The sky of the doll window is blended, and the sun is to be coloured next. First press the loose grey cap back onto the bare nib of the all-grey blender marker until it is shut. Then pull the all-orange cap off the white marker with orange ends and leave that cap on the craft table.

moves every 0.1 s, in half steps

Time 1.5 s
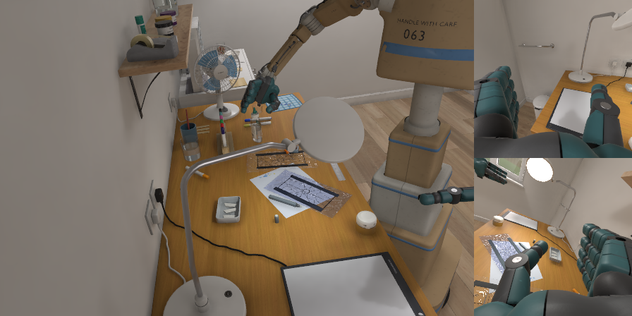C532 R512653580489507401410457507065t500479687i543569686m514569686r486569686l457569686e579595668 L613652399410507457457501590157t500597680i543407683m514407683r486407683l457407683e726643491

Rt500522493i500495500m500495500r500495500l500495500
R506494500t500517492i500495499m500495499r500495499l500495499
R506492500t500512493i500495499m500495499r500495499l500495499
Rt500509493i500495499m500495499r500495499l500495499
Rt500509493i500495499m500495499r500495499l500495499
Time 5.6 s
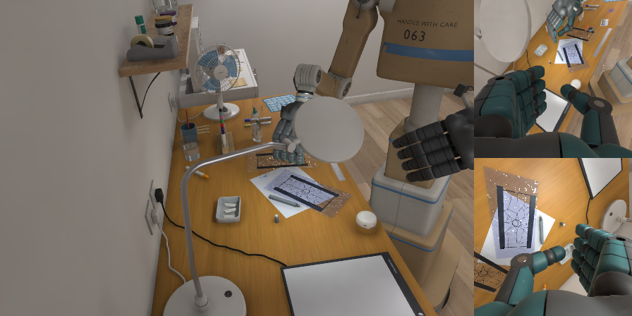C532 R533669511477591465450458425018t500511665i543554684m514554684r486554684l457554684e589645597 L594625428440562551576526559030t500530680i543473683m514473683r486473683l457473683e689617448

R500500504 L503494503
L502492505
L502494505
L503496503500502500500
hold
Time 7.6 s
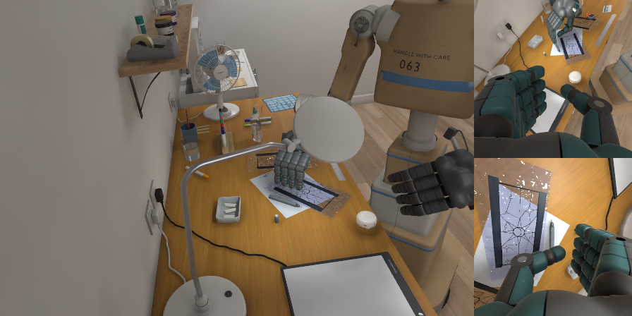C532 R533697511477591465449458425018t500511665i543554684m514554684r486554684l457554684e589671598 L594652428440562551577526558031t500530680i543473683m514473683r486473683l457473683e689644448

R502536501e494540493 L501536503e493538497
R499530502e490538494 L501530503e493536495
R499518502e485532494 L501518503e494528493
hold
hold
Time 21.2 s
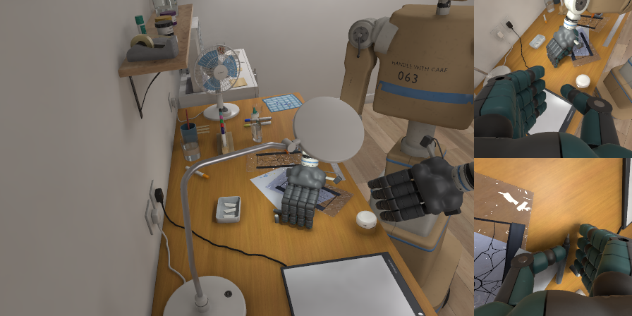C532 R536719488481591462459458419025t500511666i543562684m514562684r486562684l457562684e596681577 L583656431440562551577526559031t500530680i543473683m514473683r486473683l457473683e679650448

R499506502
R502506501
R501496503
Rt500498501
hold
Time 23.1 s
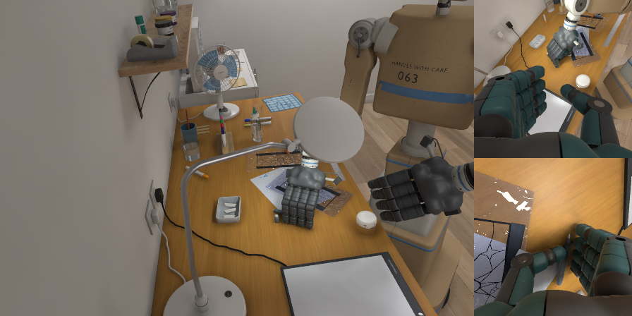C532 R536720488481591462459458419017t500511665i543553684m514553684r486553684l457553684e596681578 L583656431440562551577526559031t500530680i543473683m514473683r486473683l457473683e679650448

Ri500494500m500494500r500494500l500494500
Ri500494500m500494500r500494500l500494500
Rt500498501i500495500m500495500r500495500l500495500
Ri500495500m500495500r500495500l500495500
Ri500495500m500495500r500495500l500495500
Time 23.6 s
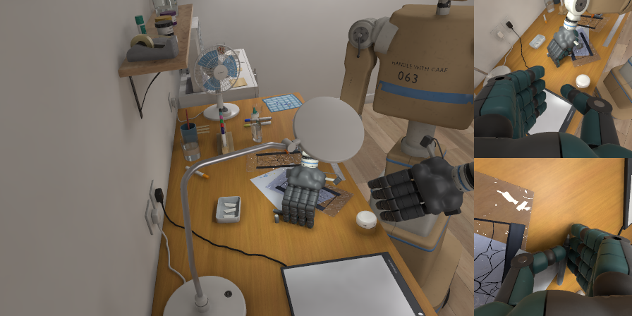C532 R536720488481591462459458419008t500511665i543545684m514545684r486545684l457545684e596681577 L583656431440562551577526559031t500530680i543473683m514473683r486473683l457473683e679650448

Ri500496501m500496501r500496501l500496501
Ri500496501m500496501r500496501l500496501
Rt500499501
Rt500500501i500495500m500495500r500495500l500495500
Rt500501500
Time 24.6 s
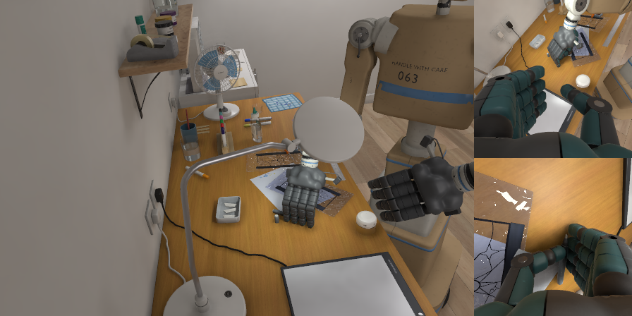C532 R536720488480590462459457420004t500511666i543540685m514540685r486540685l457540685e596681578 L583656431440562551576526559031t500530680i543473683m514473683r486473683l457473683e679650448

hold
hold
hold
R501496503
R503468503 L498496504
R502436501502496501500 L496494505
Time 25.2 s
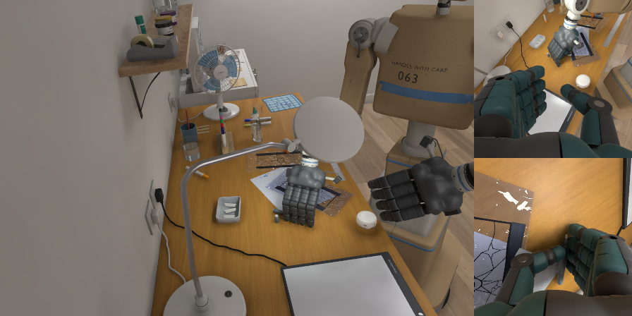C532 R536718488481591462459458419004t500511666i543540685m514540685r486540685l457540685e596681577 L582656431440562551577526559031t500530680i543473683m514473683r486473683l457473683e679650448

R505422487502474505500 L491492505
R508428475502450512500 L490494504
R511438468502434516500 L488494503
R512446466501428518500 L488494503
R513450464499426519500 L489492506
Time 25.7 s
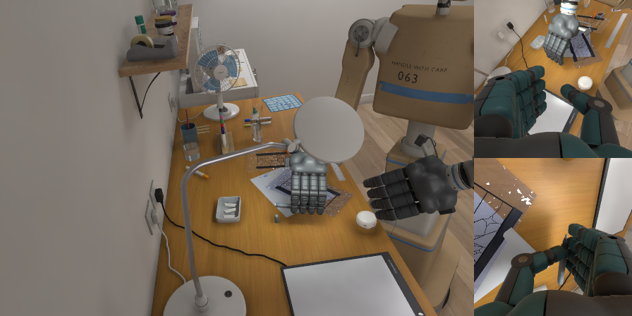C532 R538701482489589457503457410004t500511666i543540685m514540685r486540685l457540685e587677573 L579655431440562551577526559031t500530680i543473683m514473683r486473683l457473683e676649448

R514452467498426521500 L491492507
R514456467494426524500 L491492505
R516458468493426523500 L492494503
R513462469492426525500 L493496506
R513464469489428526500 L492498508498500499500
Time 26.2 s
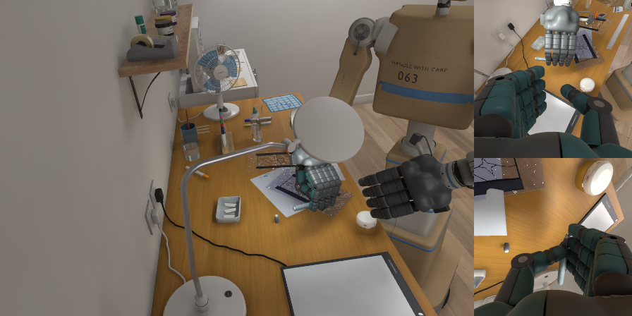C532 R542690472502586450568462437004t500511666i543540685m514540685r486540685l457540685e577673568 L576655432440562551577526559031t500530680i543473683m514473683r486473683l457473683e673648449

R516470468487428527500 L492500508
R515472469484428528500 L494502510
R514476471482428527500 L494504508
R514478471481430529500 L495506511
R514482471479430530500 L495506511
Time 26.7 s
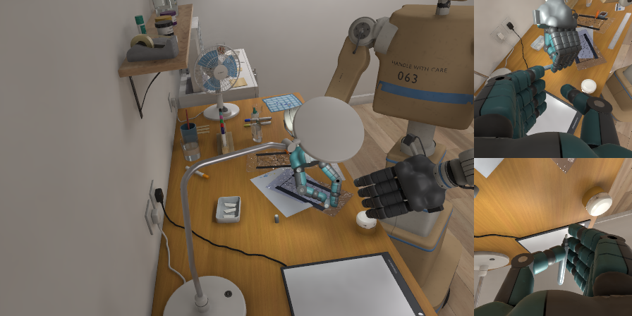C532 R545684463516581444598480500004t500511666i543540685m514540685r486540685l457540685e572668564 L574656434440562550577526559031t500530680i543473683m514473683r486473683l457473683e672649451

R516484472477432529500 L495508513
R514486478478440526500 L494506510
R510488480480450522500 L495506511
R508490486483462519500 L496504509
R508492490487472514500 L499502508
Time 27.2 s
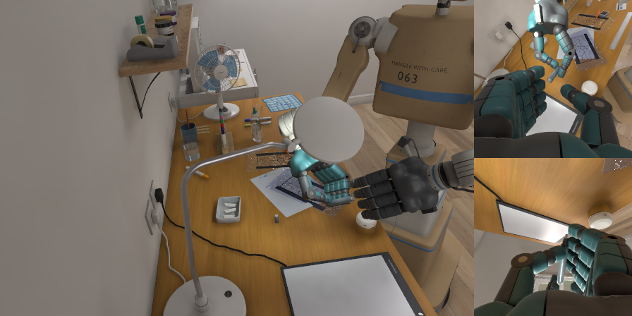C532 R548681457528576441586507551004t500511666i543540685m514540685r486540685l457540685e568665560 L572659436440562550577526559031t500530680i543473683m514473683r486473683l457473683e670651453

R506494496492484508500 L500498504
hold
hold
hold
L495500511500502500500
L488506519503504499500t500496500i500502500m500502500r500502500l500502500
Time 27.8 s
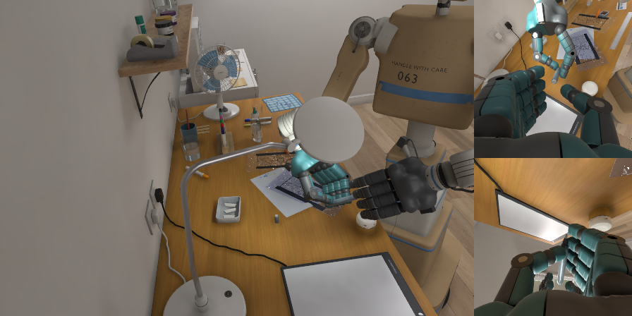C532 R549681456530575441582512556004t500511666i543540685m514540685r486540685l457540685e568665560 L572659437440562551577526558031t500530680i543473683m514473683r486473683l457473683e670651453

L483512525503504497500t500499500
L481514525t500497500i500501500m500501500r500501500l500501500
L484514522t500491497i500504499m500504499r500504499l500504499
L490514518t500499500i500501500m500501500r500501500l500501500
L493514517t500495499i500503500m500503500r500503500l500503500
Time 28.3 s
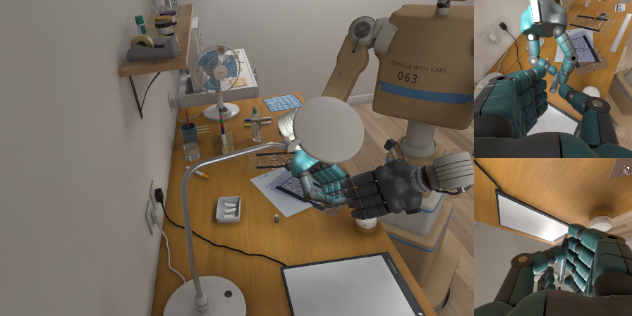C532 R549681456530575441582512556004t500511666i543540685m514540685r486540685l457540685e568665560 L567664443442562553578524557022t500524679i543477683m514477683r486477683l457477683e665652457

L495508513t500501501i500499500m500499500r500499500l500499500
L497502507t500502501
Li500499500m500499500r500499500l500499500
L504498502
Lt500502501
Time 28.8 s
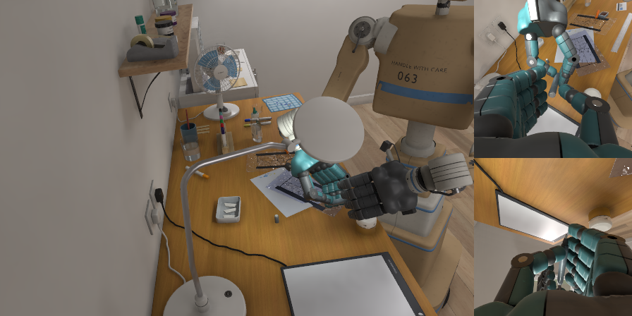C532 R549681456530575441582512556004t500511666i543540685m514540685r486540685l457540685e568665560 L566666444442562553578524557024t500525680i543476683m514476683r486476683l457476683e665653459

hold
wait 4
Lt500495500i500504501m500504501r500504501l500504501
hold
Lt500495500i500504500m500504500r500504500l500504500
Lt500495500i500506500m500506500r500506500l500506500
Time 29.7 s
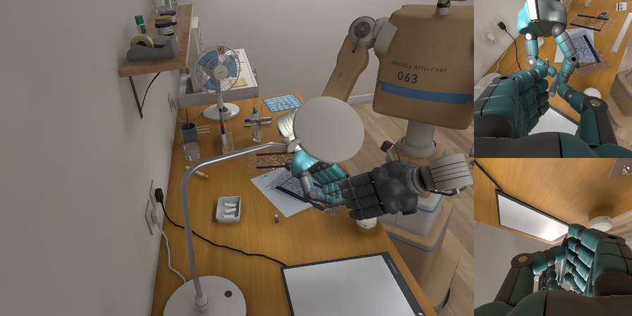C532 R549681456530575441582512556004t500511666i543540685m514540685r486540685l457540685e568665560 L566666444442562553578524557017t500522680i543480684m514480684r486480684l457480684e665653459

Lt500495500i500506500m500506500r500506500l500506500
Lt500495500i500505500m500505500r500505500l500505500
Lt500495500i500505500m500505500r500505500l500505500
Lt500500499i500506500m500506500r500506500l500506500
Lt500501500r500502500
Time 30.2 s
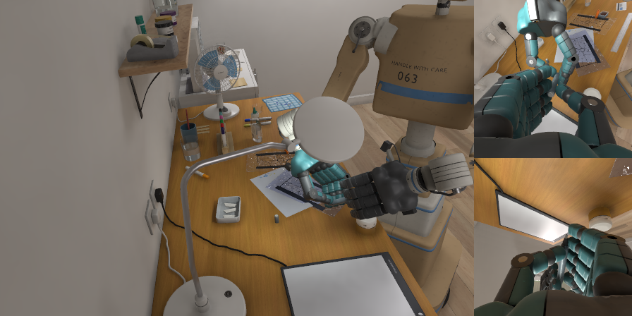C532 R549681456530575441582512556004t500511666i543540685m514540685r486540685l457540685e568665560 L566666444442562553578524557006t500519681i543488684m514488684r486488684l457488684e665653459

Lt500498500i500501500m500501500l500501500
Lt500489496i500503498m500502498r500502498l500503498
Lt500481492i500506497m500505497r500505497l500506497
Lt500477489i500509496m500508496r500508496l500509496
hold
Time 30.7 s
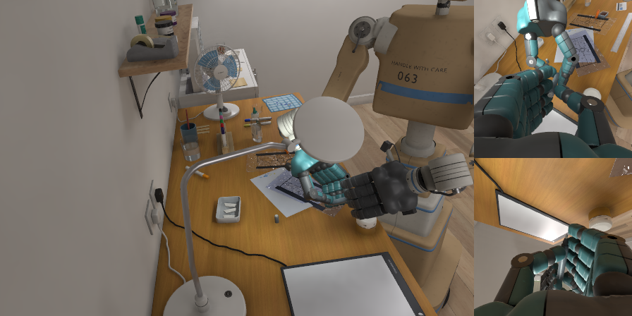C532 R549681456530575441582512556004t500511666i543540685m514540685r486540685l457540685e568665560 L566666444442562553578524557001t500516679i543489683m514489683r486489683l457489683e665653459

Rt500500499 Lt500480491m500508497r500508497
hold
hold
Ri500508501m500508501r500508501l500508501
Rt500502498
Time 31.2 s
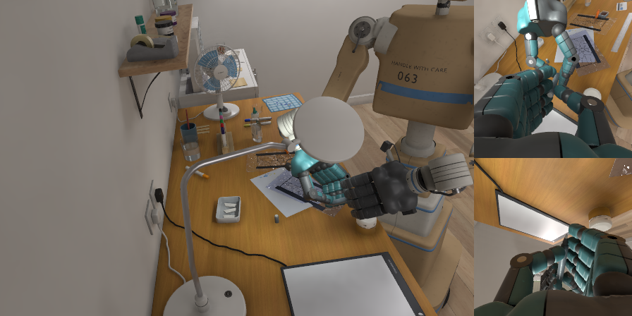C532 R549681456530575441582511556008t500510665i543543685m514543685r486543685l457543685e568665560 L566666444442562553578524557001t500516679i543489683m514489683r486489683l457489683e665653459

Rt500503498i500508501m500508501r500508501l500508501
Rt500502500i500506500m500506500r500506500l500506500
Rt500500501i500503499m500503499r500503499l500503499
Ri500503499m500503499r500503499l500503499
Ri500503499m500503499r500503499l500503499
Ri500503499m500503499r500503499l500503499
Ri500503499m500503499r500503499l500503499
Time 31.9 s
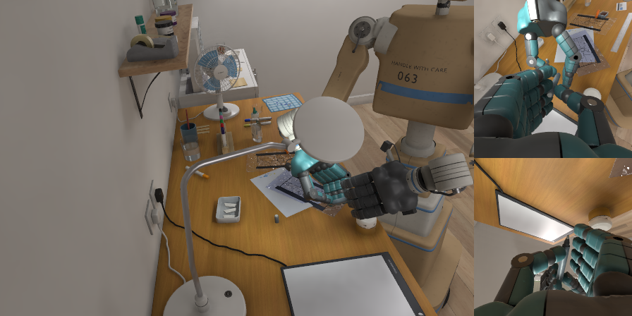C532 R549681456530575441582512556016t500511665i543553684m514553684r486553684l457553684e568665560 L566666444442562553578524557001t500516679i543489683m514489683r486489683l457489683e665653459

Ri500502499m500502499r500502499l500502499
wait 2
R501474524
R496456546501506498500
R486470548511526489500
R477498538520550478500
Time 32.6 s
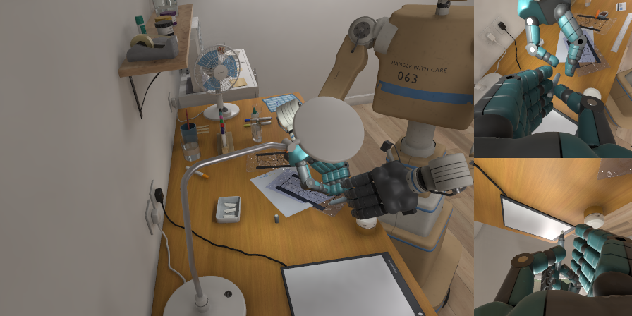C532 R547675463527576441587508549017t500511665i543554684m514554684r486554684l457554684e565665565 L566665444442562553578524557001t500516679i543489683m514489683r486489683l457489683e665653459

R474516526523564471500
R474522521523568471500 L503498499
R474524521521570472500
R475522522518570473500
R475522524518572473500
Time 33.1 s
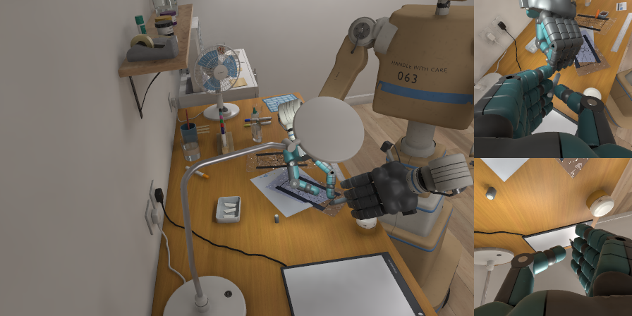C532 R539682469512582444597477488017t500511665i543554684m514554684r486554684l457554684e567668569 L566666444442562553578524557001t500516679i543489683m514489683r486489683l457489683e665653459

R475522524515572474500
R475522524511572474500
R475522524510574476500
R474520526507574477500
R475518524505574478500
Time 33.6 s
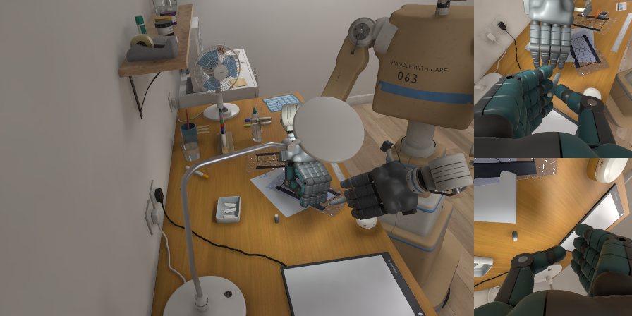C532 R531688476497587450559461429017t500511665i543554684m514554684r486554684l457554684e570670572 L566666444442562553578524557001t500516679i543489683m514489683r486489683l457489683e665653459

R474520526502576479500
R474518526500576480500
R476518527499576482500
R476518527497574481500
R476518527494574482500
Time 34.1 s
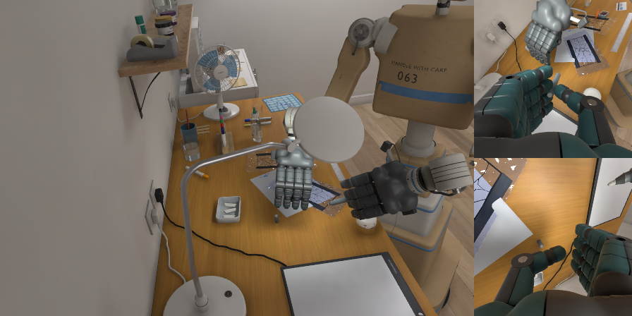C532 R524694483481589458490456411017t500511665i543554684m514554684r486554684l457554684e575673574 L566666444442562553578524557001t500516679i543489683m514489683r486489683l457489683e665653459

R474516526491574485500
R479512524489566489500
R485514520490554492500
R490524513495534496500
R495534507498516499500
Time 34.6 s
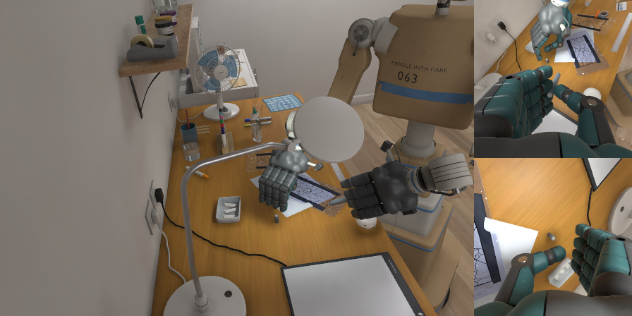C532 R518700489469588465442453433017t500511665i543554684m514554684r486554684l457554684e579675575 L566666444442562553578524557001t500516679i543489683m514489683r486489683l457489683e665653459

R501524503
hold
hold
hold
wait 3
R503496499
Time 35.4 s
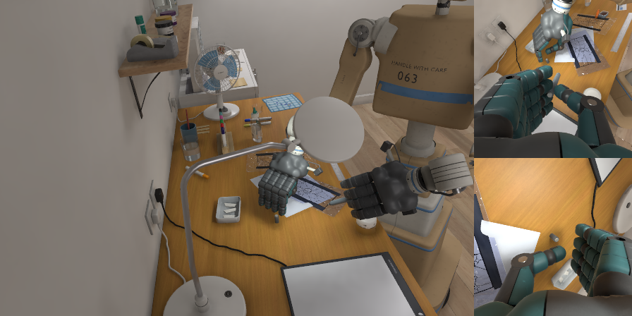C532 R518704489468588465441453434017t500511665i543554684m514554684r486554684l457554684e581676576 L566666444442562553578524557001t500516679i543489683m514489683r486489683l457489683e665653459

hold
hold
hold
R504510502
R504524500
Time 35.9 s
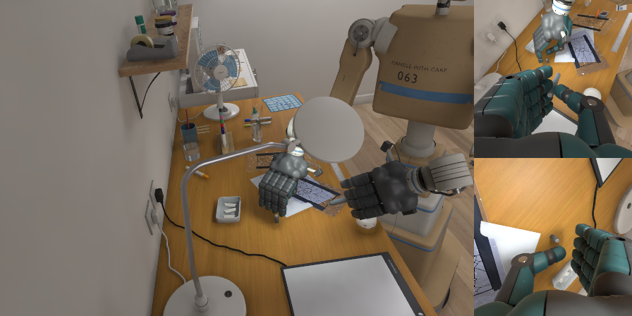C532 R518706489469588465441453434017t500511665i543554684m514554684r486554684l457554684e581676576 L566666444442562553578524557001t500516679i543489683m514489683r486489683l457489683e665653459

R506536500
R506538500
R504536502
R503528499
R502522501
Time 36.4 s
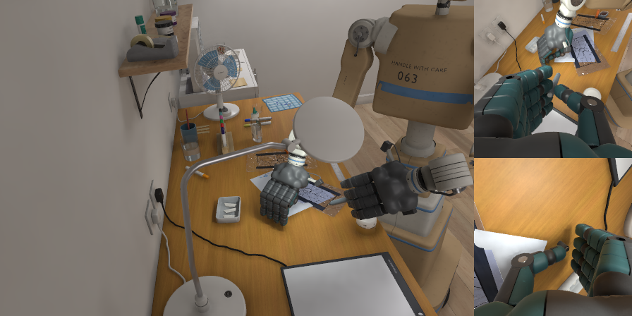C532 R518715488469588465441453434017t500511665i543554684m514554684r486554684l457554684e585678577 L566666444442562553578524557001t500516679i543489683m514489683r486489683l457489683e665653459

R502516501
R498510499
R499506497
R499502497
hold
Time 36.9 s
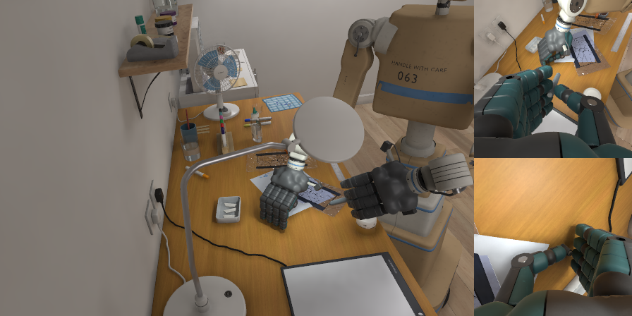C532 R518718488469588465441453434017t500511665i543554684m514554684r486554684l457554684e586678577 L566666444442562553578524557001t500516679i543489683m514489683r486489683l457489683e665653459

hold
hold
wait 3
Rt500501499i500488500m500488500r500488500l500488500
Ri500491501m500491501r500491501l500491501
Ri500491501m500491501r500491501l500491501
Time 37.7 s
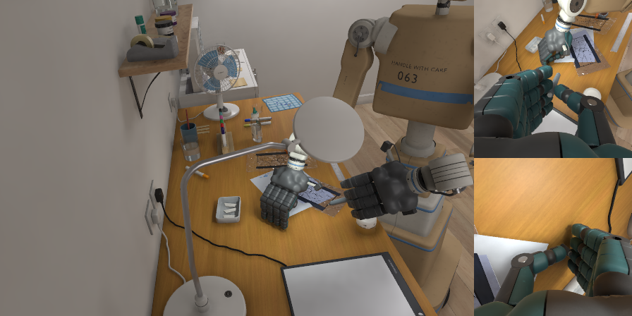C532 R518718488468588465441453434009t500512665i543546684m514546684r486546684l457546684e586678576 L566666444442562553578524557001t500516679i543489683m514489683r486489683l457489683e665653459

Ri500492501m500492501r500492501l500492501
Ri500491500m500491500r500491500l500491500
Ri500491500m500491500r500491500l500491500
Rt500501499i500491500m500491500r500491500l500491500
Rt500502498i500491500m500491500r500491500l500491500
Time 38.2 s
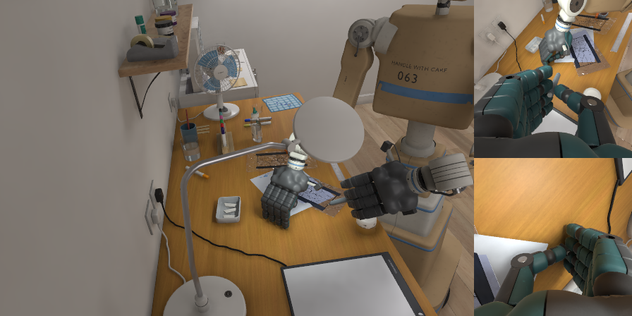C532 R518718488468588465441453434000t500511665i543536685m514536685r486536685l457536685e586678576 L566666444442562553578524557001t500516679i543489683m514489683r486489683l457489683e665653459

Ri500491500m500491500r500491500l500491500
Rt500505496i500489499m500489499r500489499l500489499
Rt500508495i500488498m500488498r500488498l500488498
Rt500510493i500486497m500486497r500486497l500486497
Rt500504497i500510500m500510500r500510500l500510500
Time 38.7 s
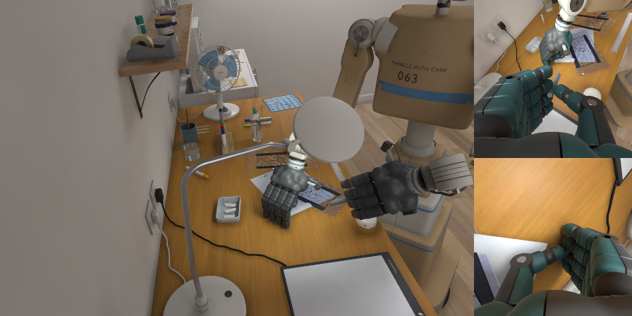C532 R518718487468588465441453435000t500509666i543532686m514532686r486532686l457532686e586678576 L566666444442562553578524557001t500516679i543489683m514489683r486489683l457489683e665653459

Rt500507496i500512501m500512501r500512501l500512501
Rt500510494i500513501m500513501r500513501l500513501
Rt500509494i500514501m500514501r500514501l500514501
Rt500503498i500512500m500512500r500512500l500512500
Rt500498501i500506498m500506498r500506498l500506498
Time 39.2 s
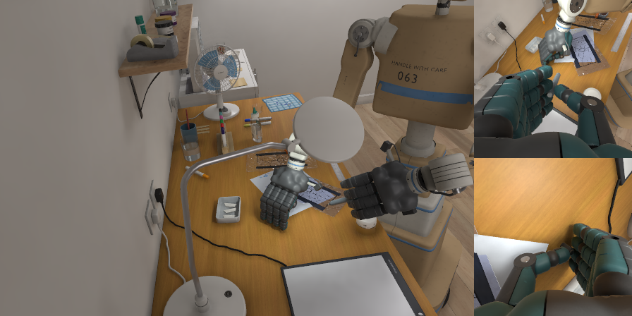C532 R518718488468588465441453434008t500518661i543552687m514552687r486552687l457552687e586678577 L566666444442562553578524557001t500516679i543489683m514489683r486489683l457489683e665653459

Rt500495503i500502498m500502498r500502498l500502498
Ri500500498m500500498r500500498l500500498
Ri500498498m500498498r500498498l500498498
hold
hold
Rt500499501
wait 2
R498494504
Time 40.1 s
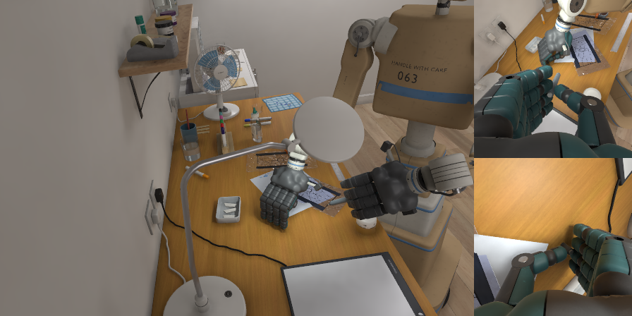C532 R518718488468588465441453434011t500513664i543550684m514550684r486550684l457550684e586678576 L566666444442562553578524557001t500516679i543489683m514489683r486489683l457489683e665653459

R496492505
R498492504
hold
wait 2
Ri500490501m500490501r500490501l500490501
Ri500492501m500492501r500492501l500492501
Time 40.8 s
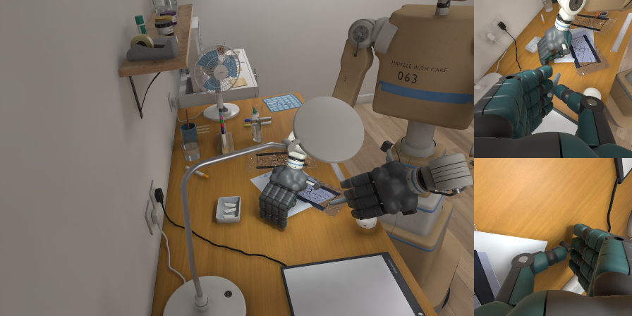C532 R517718488468588465441453434009t500513664i543548684m514548684r486548684l457548684e585678577 L566666444442562553578524557001t500516679i543489683m514489683r486489683l457489683e665653459

R502496501i500492501m500492501r500492501l500492501
Ri500492501m500492501r500492501l500492501
Ri500492501m500492501r500492501l500492501
Rt500499501i500492501m500492501r500492501l500492501
Rt500499501i500491500m500491500r500491500l500491500
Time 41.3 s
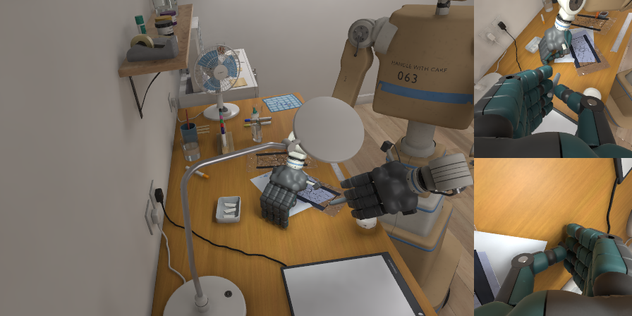C532 R517717488468588465441453434000t500512664i543536686m514537686r486536686l457536686e585678577 L566666444442562553578524557001t500516679i543489683m514489683r486489683l457489683e665653459

Ri500489499m500489499r500489499l500489499
Rt500500499i500486497m500486497r500487497l500487497
Rt500502498i500486497m500486497r500486497l500486497
Rt500505496i500486496m500486496r500486496l500486496
hold
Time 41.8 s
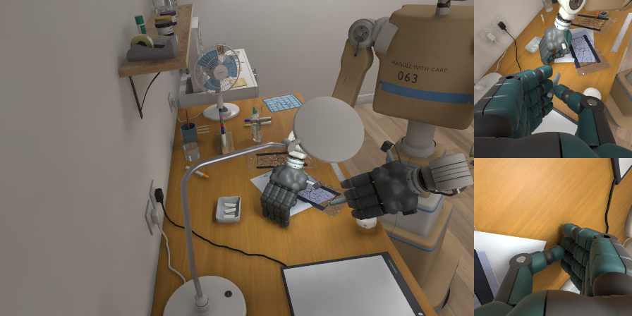C532 R517717488468588465441452435000t500508666i543529685m514529685r486529685l457529685e585678577 L566666444442562553578524557001t500516679i543489683m514489683r486489683l457489683e665653459

R503498503 L502496501502500501500
R503470503t500507497i500489498m500489498r500489498l500489498 L506500502510498502500
R504440500497502497500t500511495i500488497m500488497r500488497l500488497 L510506502520494504500
R514426487484510482500t500511496i500488497m500487497r500488497l500488497 L514512502530488506500
R525434476470520463500i500487496m500487496r500487496l500487496 L517512501536484507500
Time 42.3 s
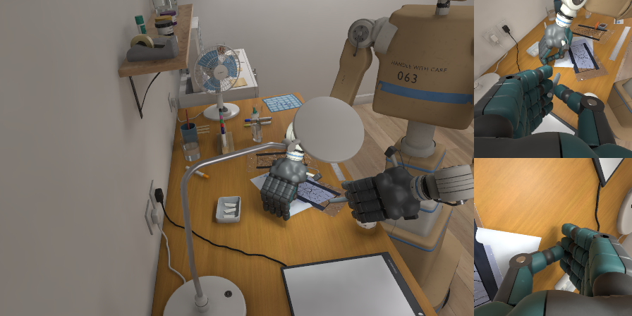C532 R518707487472588462437453439000t500508667i543527685m514527685r486527685l457527685e581676577 L567667444438553558575518563001t500516679i543489683m514489683r486489683l457489683e668655459

R531442472466524453500t500511495 L518512499536484507500
R534444471466524447500t500509496 L516510498534486506500
R536442472468524443500 L516510498533486505500
R535440474470522442500 L516508498533486505500
R534438475473520441500 L517508496533484505500
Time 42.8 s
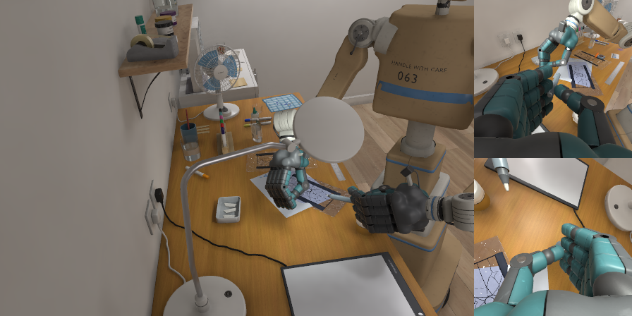C532 R527693479501580440408477468000t500508668i543527685m514527685r486527685l457527685e567671584 L570670443428531562565498576001t500516679i543489683m514489683r486489683l457489683e677661461

R535436478476520438500 L518508494533484505500
R535434480480518435500 L518510494533484503500
R534432482483514437500 L516508494533484503500
R533430484486512435500 L516510492533484503500
R535430484490510437500 L519510491532484502500
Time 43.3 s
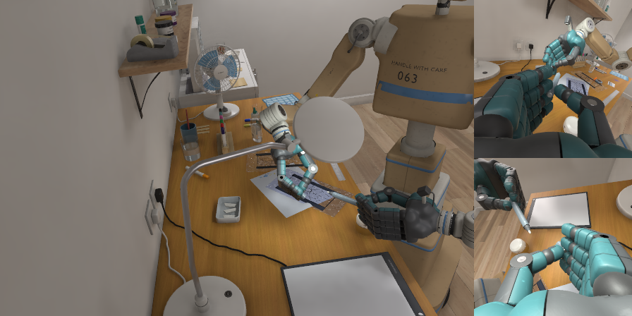C532 R536676473531559425406528483000t500508668i543527685m514527685r486527685l457527685e558665588 L574673441419510557554476581001t500516679i543489683m514489683r486489683l457489683e685666465

R535440484493506445500 L519508491532482502500
R536454482496504457500 L519506491532484502500
R538476477497502475500 L516506492525486502500
R538492472 L511504494519490501500
R527498483 L507502499
